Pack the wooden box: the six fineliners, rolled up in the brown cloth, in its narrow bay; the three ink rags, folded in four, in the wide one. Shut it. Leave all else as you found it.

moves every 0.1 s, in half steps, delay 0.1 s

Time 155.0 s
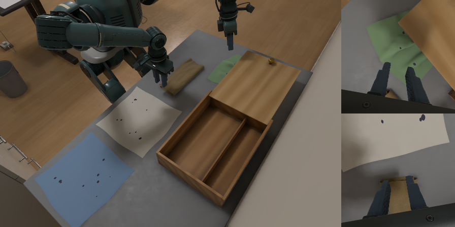C554 R477668414500600500423500563028e416583381 L549656453516598490498490401028e537600533

R506506515500502500500 L448514512503464512500e498492495
R506506515 L448514512503464512500
R506506515 L450514511502466510500
R506508515 L448516512503466512500
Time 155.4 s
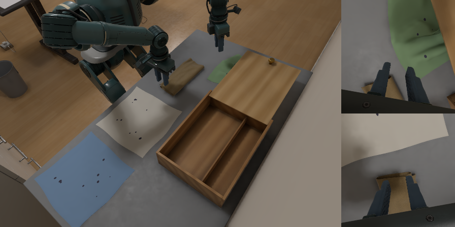C554 R478670418500600500423500564028e419582382 L538660455510599495526493404028e537599532

R506508515 L448514512503464512500
R506508515 L448514510503464512500
R506508515 L447516508502464510500
R506510515 L444526507501464508500
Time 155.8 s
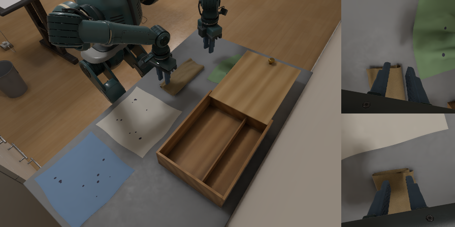C554 R480671421500600500423500564028e422583384 L527663458503600499550498414028e537599532

R506510515 L442534506500464504500
R505510511 L447536504501468502500
R504508509 L452534501501472502500
R503506507 L465526500500480500500
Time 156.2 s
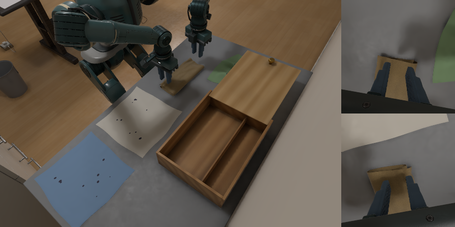C554 R481674424500600500423500564028e426583385 L515670459500600500571500429028e537600529

R502504505 L477518502500486500500e498496490
L487510501
L496502500
hold
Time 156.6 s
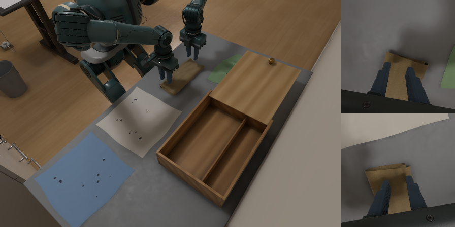C554 R481674425500600500423500564028e427584386 L510673459500600500577500436028e537600527

hold
R500506500 L501506502
R500512500 L503514501500498500500
R500520500 L503520501
R499522498 L500522500
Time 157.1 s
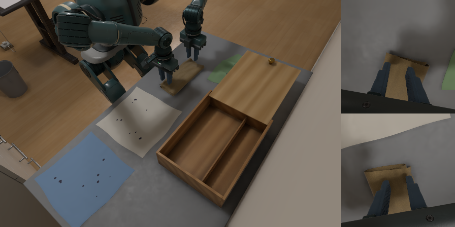C554 R481676425500600500423500564028e427584385 L511675459500600500577500436028e537601527

R498522496 L501524502
R499522498 L501524502
R500518500 L503518501
R499512498 L503512501499500498500
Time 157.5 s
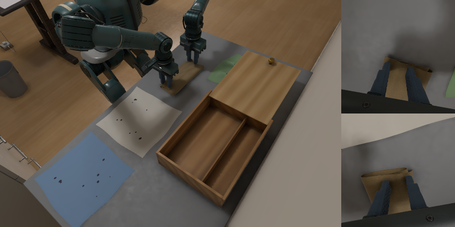C554 R481681424500600500423500564028e429586385 L511680459499600500577501436028e538603526

R499506498 L500508500
hold
L500500500
R500500500498500501500
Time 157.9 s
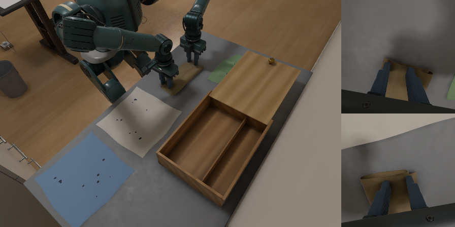C554 R481682424500600500423500564028e429587385 L511681459500600500577500436028e538604526

hold
hold
R500502500
R500504500 L500502500
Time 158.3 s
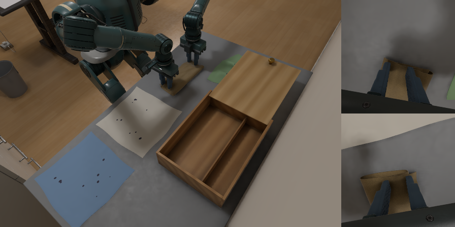C554 R481682424500600500423500564028e430587385 L511681459500600500577500436028e538604526

R500506500 L500506500
R500506500 L500508500
R500508500 L500506500
R500508500 L500506500
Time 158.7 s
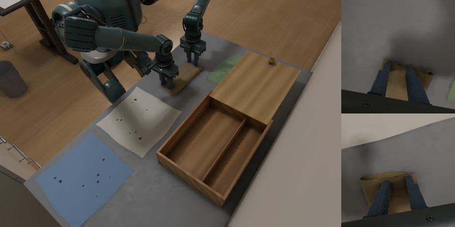C554 R481683424500600500423500564028e430587385 L511682459500600500577500436028e538605526

R500508500
L501506502
hold
hold
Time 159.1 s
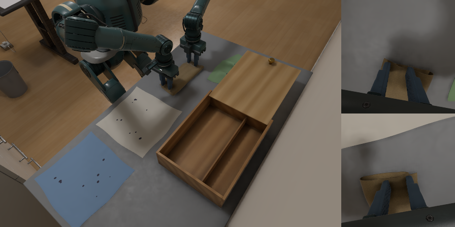C554 R481683424500600500423500564028e431588385 L511682459500600499577499436028e538605526

hold
hold
R499506498
L501508502
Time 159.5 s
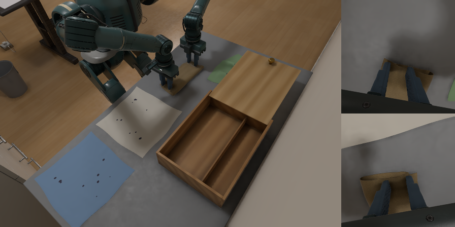C554 R481683424500600500423500564028e431588385 L511682459500600499577499436028e538605526

hold
hold
R500506500500500500490 L501506502501500502490
R500506500500500500490 L501506502501500502490
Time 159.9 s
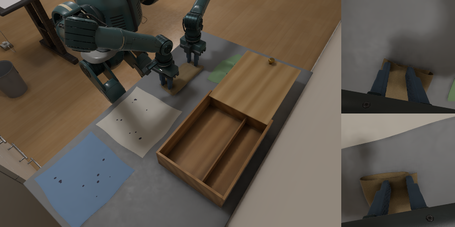C554 R481683424500600500423500564028e431588385 L511682459500600499577499436028e538605526

R499508498500500500490 L501506502500500500490
R499508498500500500490 L501506502502500499491
R499506498500500500491 L501508502502500499491
R499506498498500501495 L503508501500500500495
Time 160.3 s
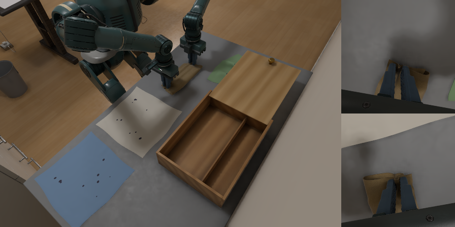C554 R481683424501600500423500564009e430588385 L511682459500600499577500436008e538605526

R497508497499500503495
hold
R498508496 L501506502
hold
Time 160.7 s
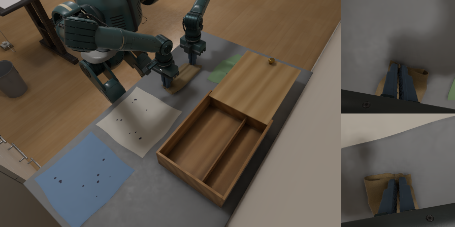C554 R481683424500600500423500564006e430588385 L511682459500600499577499436005e538605526

L503508501502500499490
hold
hold
L502506504
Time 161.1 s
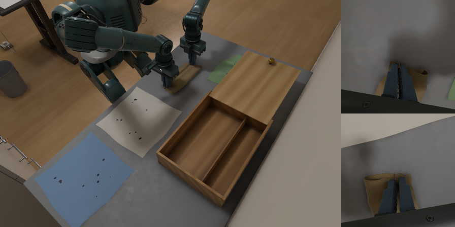C554 R481683424500600500423500564006e431588385 L511682459500600499577499436004e538605526

hold
hold
L503508501
hold
hold
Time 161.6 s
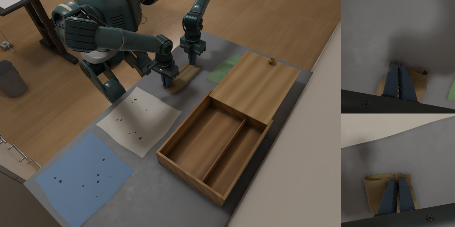C554 R481683424500600500423500564006e430588385 L511682459500600499577499436004e538605526

hold
hold
hold
L502506504
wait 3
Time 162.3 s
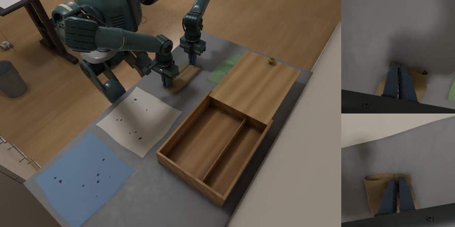C554 R481683424500600500423500564006e430588385 L511682459500600499577499436004e538605526

R499504498 L503504501
R499500498 L503500501503500501500
R501494497 L503494501
R501488497 L504488498502500499500
R502484499 L503484497502500499500
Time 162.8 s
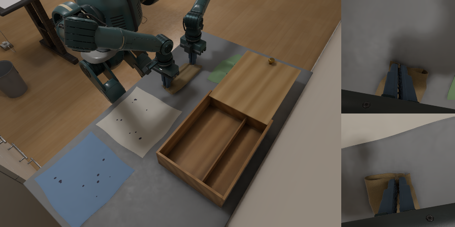C554 R481682424500600500423500564006e430588385 L511681459500600500577500436004e538605526

R504484498 L501484497
R504486498 L501486497503500501500
R504486498 L503486497
R505486498 L505486496
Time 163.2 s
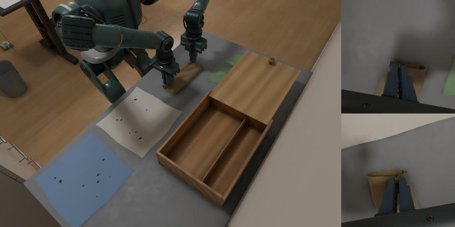C554 R482679424500600500423500564006e429586385 L511678459500600501577501436003e538603526

R507486495 L507486495
R507486495 L506486493
R507486495 L506486493
R507486495 L505486496
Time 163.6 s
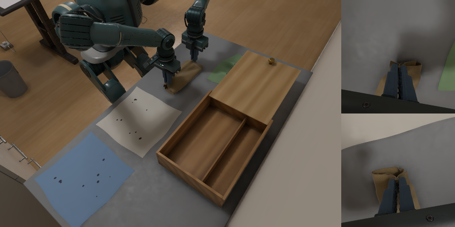C554 R483676423499600500423500564006e428585385 L513675457500600501577501436003e537602525

R507486495 L505486496
R505486496 L507486495
R505486496 L507486495
R507486495 L507486495
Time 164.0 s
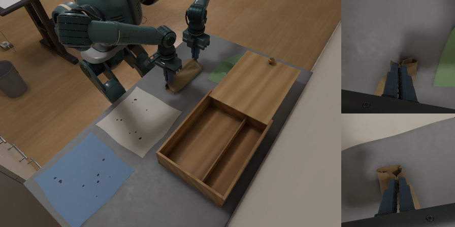C554 R485673422500600500423500564006e427584385 L514672456500600501577501436003e537601525

R508486494 L507486495
R507488495 L508486492
R507488495 L508488492
R507488495 L507490495
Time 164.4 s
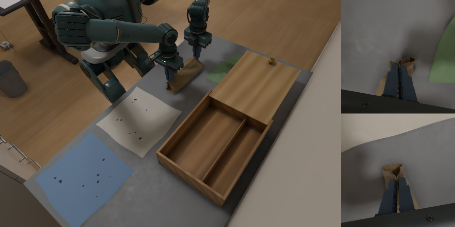C554 R486670421499600500423500564006e427584386 L515669455500600501577501436003e537600525

R505490496 L505490498
R503492497 L504492498
R503494497 L503496497
L501498497
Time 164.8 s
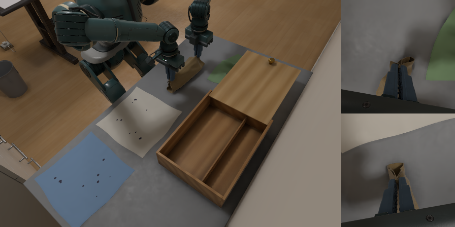C554 R487668420499600500423500564006e426583386 L516667454500600501577501436003e536599525

hold
hold
hold
hold
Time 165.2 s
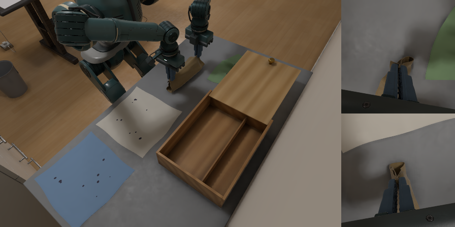C554 R487667420500600500423500564006e426583386 L516667454500600501577501436003e536599525

R500492500 L500492500
R500482500 L502482499
R502472499501502497500 L504472498497502499500
R504466498 L504466498
R507462495499500498500 L505462498499500498500
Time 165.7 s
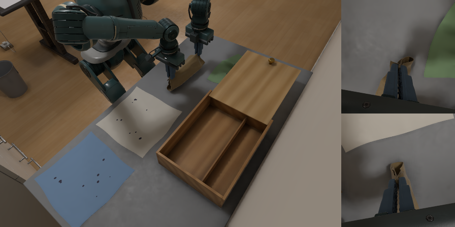C554 R487664420500600500424500565006e425582386 L517663454500600501577500436003e536598525

R508464492 L507464495498500496500
R511466491497500497500 L509464491496500495500
R513466490496500495500 L513466490496500495500
R516466486495500493500 L517468488495500493500
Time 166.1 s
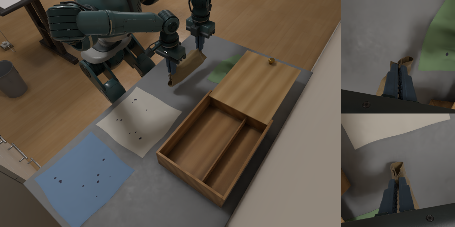C554 R489656418502600499424502565006e423579386 L518655453502600499576497435003e535594526

R518468486495500493500 L518468486495500493500
R519470483494500492500 L520468485492498492500
R521470484494498492500 L520470485492498492500
R523472483492498492500 L521472484494498492500
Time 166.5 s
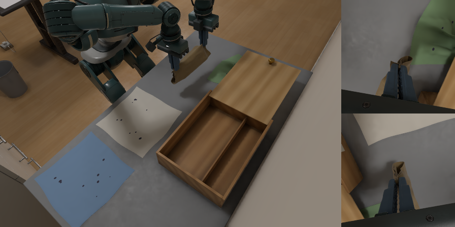C554 R493649415507600495424509564006e422577387 L522648450507600494576491436003e534592526

R524476481492498492500 L522474481494500492500e492482497
R524480481493498490500 L522480481493500490500
R528482479493498490500 L525482482491498491500
R530484478491500491500 L529486481491498491500
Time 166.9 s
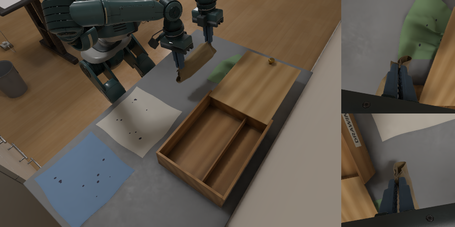C554 R498644411513599490424517562006e422576388 L527643446513599490576483437003e532588526

R532488477491498491500 L532488477491498489500
R531490475491498489500 L530490478491498489500
R531490475491498489500 L528488479493498488500
R528490479491498491500 L527490482493498490500
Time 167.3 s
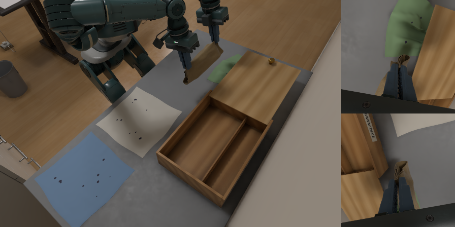C554 R505641406521597484424526560006e423575389 L533640442521596484576474440003e532588525

R524492481494500492500 L521492484494498492500
R518494486495500493500 L517494488495498493500
R513496490 L511496491496500495500
hold
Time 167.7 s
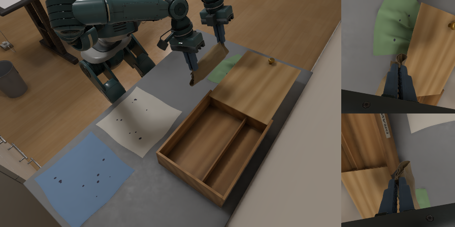C554 R510639402527594480426533558006e424575390 L538638438527594480575466442003e532588524

R502500499499500498500 L502500499
hold
hold
hold
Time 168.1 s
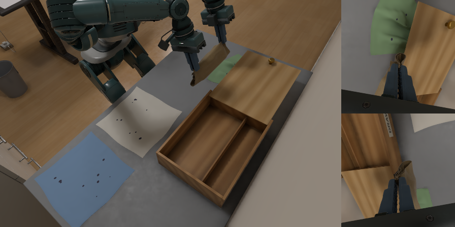C554 R511639402528594479426535558006e424575390 L538638437528594479574465442003e532588524

hold
hold
B500498500
B501493500
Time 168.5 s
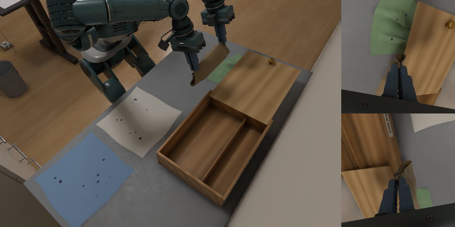C554 R511639402528594479426535558006e424575390 L538638437527594479574465442003e532588524

B501488500
B502483500
B502479499
B502475499
